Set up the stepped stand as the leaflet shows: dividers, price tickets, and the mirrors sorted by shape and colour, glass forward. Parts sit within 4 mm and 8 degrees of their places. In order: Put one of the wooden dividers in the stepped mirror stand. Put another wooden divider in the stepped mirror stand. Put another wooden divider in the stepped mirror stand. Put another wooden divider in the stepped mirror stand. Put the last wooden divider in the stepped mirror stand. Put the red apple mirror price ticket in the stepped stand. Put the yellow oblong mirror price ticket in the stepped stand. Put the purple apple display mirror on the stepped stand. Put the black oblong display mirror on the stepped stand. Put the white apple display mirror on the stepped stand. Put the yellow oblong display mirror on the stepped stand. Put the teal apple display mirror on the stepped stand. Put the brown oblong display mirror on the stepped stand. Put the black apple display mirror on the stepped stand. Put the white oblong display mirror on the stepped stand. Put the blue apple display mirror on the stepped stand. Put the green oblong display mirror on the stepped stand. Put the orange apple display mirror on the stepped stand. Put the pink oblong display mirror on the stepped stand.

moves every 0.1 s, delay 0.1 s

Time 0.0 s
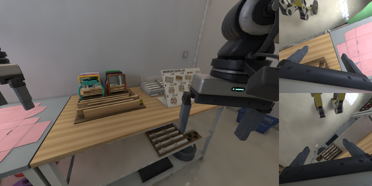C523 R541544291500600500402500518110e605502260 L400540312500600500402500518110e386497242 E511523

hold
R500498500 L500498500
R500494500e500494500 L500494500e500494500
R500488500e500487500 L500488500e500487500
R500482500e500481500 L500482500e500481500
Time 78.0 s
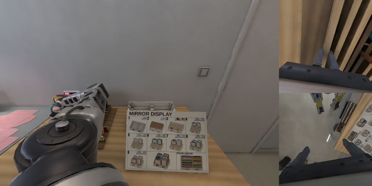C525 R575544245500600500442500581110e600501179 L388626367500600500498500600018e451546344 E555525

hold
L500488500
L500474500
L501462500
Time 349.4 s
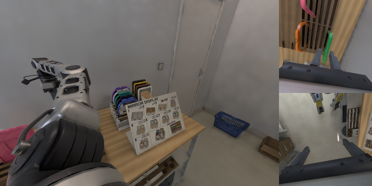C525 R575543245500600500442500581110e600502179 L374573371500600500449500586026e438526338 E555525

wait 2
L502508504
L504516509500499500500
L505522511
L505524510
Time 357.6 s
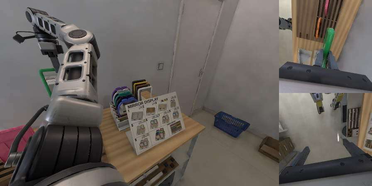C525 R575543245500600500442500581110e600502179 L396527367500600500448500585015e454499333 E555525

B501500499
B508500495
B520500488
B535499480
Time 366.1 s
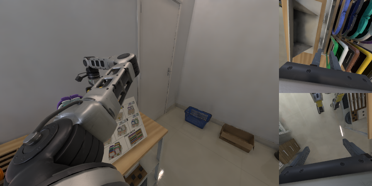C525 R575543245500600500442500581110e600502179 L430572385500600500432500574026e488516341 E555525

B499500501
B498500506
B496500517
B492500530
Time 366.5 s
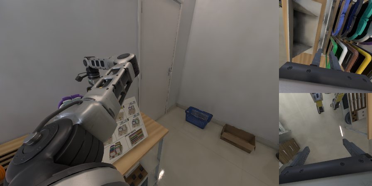C525 R575543245500600500442500581110e600502178 L430572385500600500432500574026e488516342 E555525

L498501500 B489500543
B486499553
R499500501 L498500499 B484499562
B483499569
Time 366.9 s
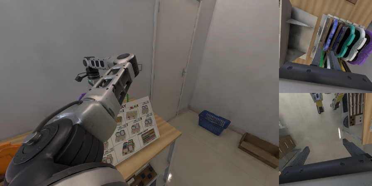C525 R575543245500600500442500581110e600502177 L430572385500600500432500573026e491516342 E555525

B482499574
B481498577
L499500500 B480498577
B480499576
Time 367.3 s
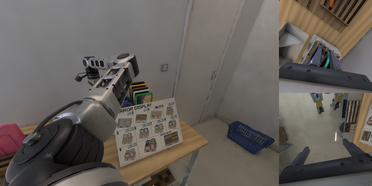C525 R575543246500600500442500581110e600502177 L430572385500600500432500573026e492516342 E555525

B482499572
B483499566
B485499558
L502499499 B488499549
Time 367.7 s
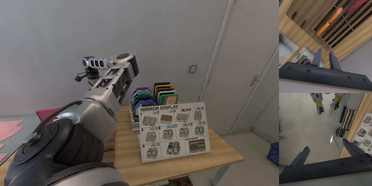C525 R575543246500600500442500581110e600502177 L430572385500600500432500574026e490516342 E555525

B491499539
R501500500 L502500501 B494500527
R501500499 B497500513
L502500501
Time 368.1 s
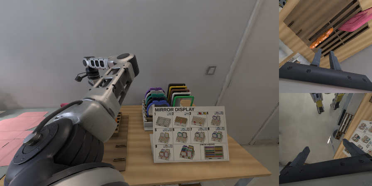C525 R575543246500600500442500581110e600502179 L430572385500600500432500574026e488516342 E555525

hold
hold
hold
hold
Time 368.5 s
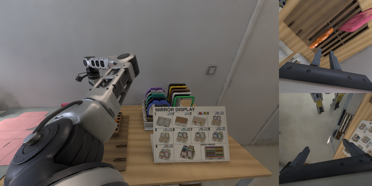C525 R575543245500600500441500581110e600502179 L431572386500600500432500574026e487516342 E555525

L501501498500503500500
L502502496500507500500
L503503495500511500500
L503503494500514500500
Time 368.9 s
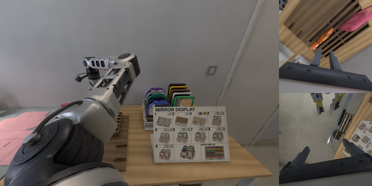C525 R575543245500600500442500581110e600502179 L431573384500600500437500578026e488516341 E555525

L503504493500516500500
L503504493500517500496
L503504493500517500500
L503504494500517500500
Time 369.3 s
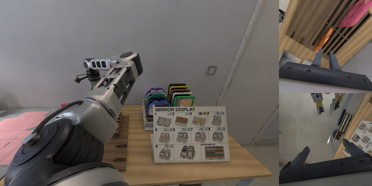C525 R575543245500600500442500581110e600502179 L432574382500600500458500591022e491514340 E555525

L504504494500517500500
L504503493500516500500
L503503494500514500500
L502503495500511500500
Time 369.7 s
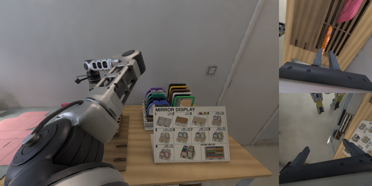C525 R575543245500600500442500581110e600502179 L434576379500600500481500598022e493513339 E555525

L502502496500508500500
L502501497500506500500
L501501498
hold
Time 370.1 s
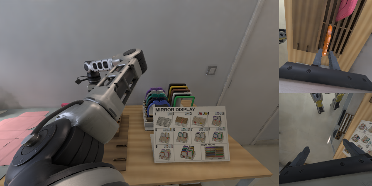C525 R575543245500600500442500581110e600502179 L435576377500600500493500600022e494512338 E555525

hold
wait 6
L500500501
hold
hold
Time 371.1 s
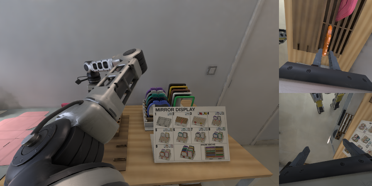C525 R575543245500600500442500581110e600502179 L435577378500600500492500600022e494512338 E555525

hold
L502508503500501500500
L503517506
L502523506
L500525503
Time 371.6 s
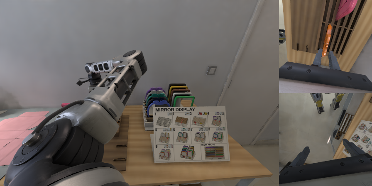C525 R575543245500600500442500581110e600502179 L435580379500600500493500600022e494514339 E555525

L500526500
L500526499
L500526500
L500525500
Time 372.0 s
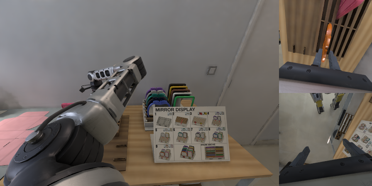C525 R575543245500600500442500581110e600502179 L436591379500600500493500600022e494519341 E555525

L501520500
L500515500
L500508500
hold
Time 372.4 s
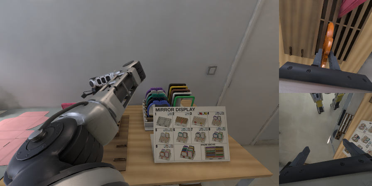C525 R575543245500600500442500581110e600502179 L436600379500600500493500600022e493523342 E555525

hold
L500499500499500500478
hold
L500500500500500500500
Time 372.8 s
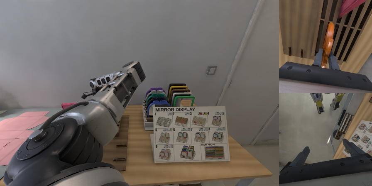C525 R575543245500600500442500581110e600502179 L436601379500600500493500600015e493523342 E555525

L500500500
hold
hold
L500490500
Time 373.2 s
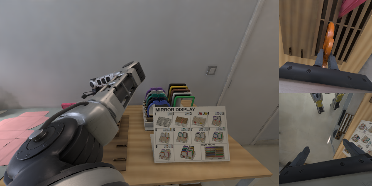C525 R575543245500600500442500581110e600502179 L436601379500600499493501600015e493523342 E555525

L500478500
L500468500
L500464500
L500467500
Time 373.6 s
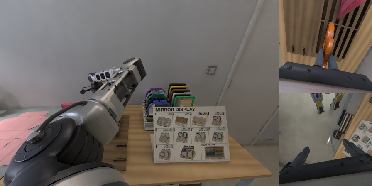C525 R575543245500600500442500581110e600502179 L436591379500600500493500600015e494519341 E555525

L500475500
L500487500
L500496500
hold
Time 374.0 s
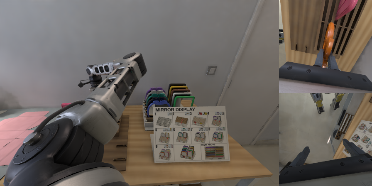C525 R575543245500600500442500581110e600502179 L436582379500600500493500600015e494515339 E555525

hold
L510498495500506500500
L520496489500513500500
L532493484500521500500
L540492481500528500500
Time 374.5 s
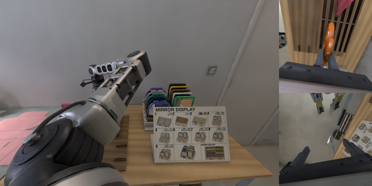C525 R575543245500600500442500581110e600502179 L441581376500600500506500600015e498514337 E555525

L544492482500533500500e533483471
L543493484500535500500e529483470
L541493487500535500500
L540493489499535499500
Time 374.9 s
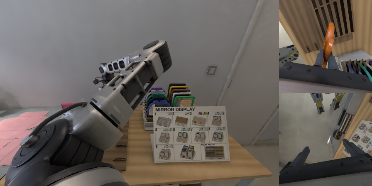C525 R575543245500600500442500581110e600502179 L460578369500600500553500585015e512507326 E555525

L539493492499535499500
L538493495500535500500
L538493497500535500500
L537494498500535499500
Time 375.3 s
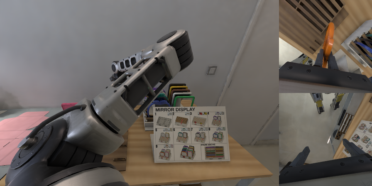C525 R575543245500600500442500581110e600502179 L476575367499600500588500547015e521503314 E555525

L536494501500536499500
L536494503500536500500
L537494505500535500500e503493487
L536493507500535499500
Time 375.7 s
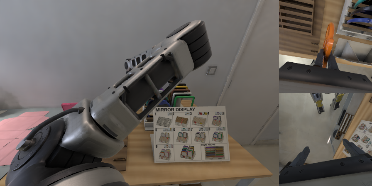C525 R575543245500600500442500581110e600502179 L492573367499600500600501496015e525501306 E555525

L535493509500535499500
L536495510500535500500
L537497513500535500500
L537499515500535499500
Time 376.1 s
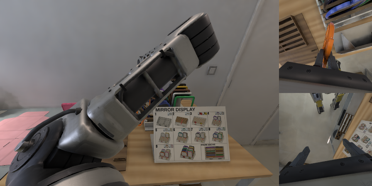C525 R575543245500600500442500581110e600502179 L508570371499600500584500446015e526499304 E555525

L536504518500535499500
L537510521500534499500
L538517523500533500500
L537521525501532500500
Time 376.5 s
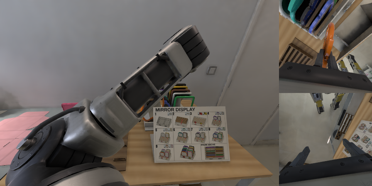C525 R575543245500600500442500581110e600502179 L524573380500600499546499411015e525502308 E555525

L532521524501527499500
L525518521500520499500
L518513515500513499500
L512508510500508499500
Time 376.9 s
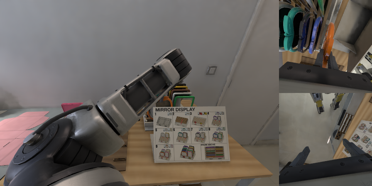C525 R575543245500600500442500581110e600502179 L536581389500600499511499401015e523513319 E555525

L506504506501504500500
hold
hold
hold
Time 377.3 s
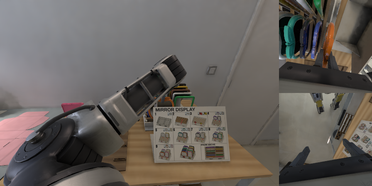C525 R575543245500600500442500581110e600502179 L539583391500600500506500400015e522517322 E555525

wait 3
L500503501
L500508502
L499510502
L499509503
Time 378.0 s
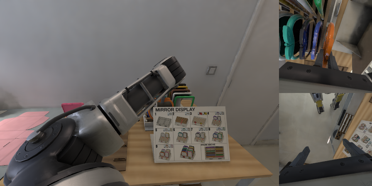C525 R575543245500600500442500581110e600502179 L539585392500600500506500400015e522518323 E555525

L499506505
L500504507
L500506505
L500510501
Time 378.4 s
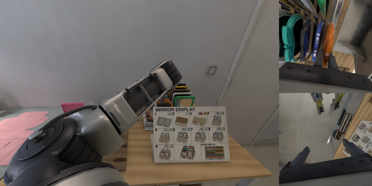C525 R575543245500600500442500581110e600502179 L538588394500600500506500400015e521521325 E555525

L501515499
L501518498
L500519498
L500517498
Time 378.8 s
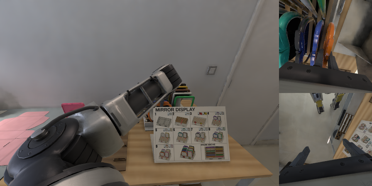C525 R575543245500600500442500581110e600502179 L538595394500600500506500400015e521524325 E555525

L500513499
L500509500
L500505500
hold
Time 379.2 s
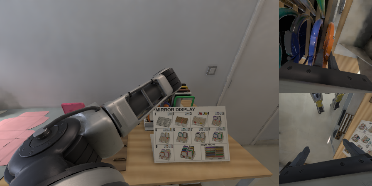C525 R575543245500600500442500581110e600502179 L538600393500600500506500400015e522527325 E555525

hold
hold
L500502501500500500510
L500502500500500500506
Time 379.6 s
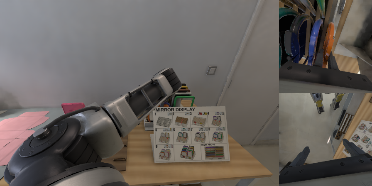C525 R575543245500600500442500581110e600502179 L538600393500600500506500400015e522527326 E555525

hold
hold
hold
hold
L500489501
